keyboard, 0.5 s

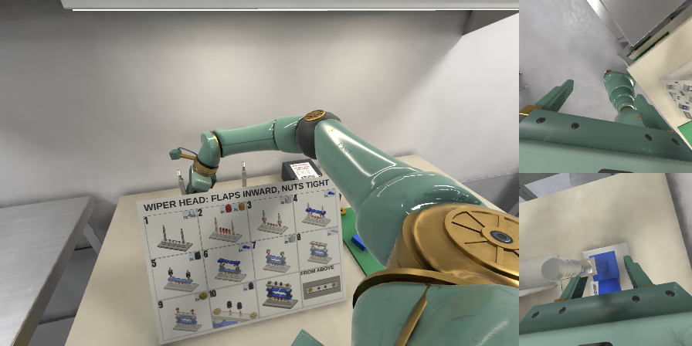R -217 477 520, -49 86 -13, -24 1 97, 64. L -484 166 -67, 0 100 0, 66 0 75, 110. Base. Head -49 35. Camera 567, 0 58 81, 100 0 0

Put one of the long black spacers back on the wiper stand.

R> d21 r65 w3 q2
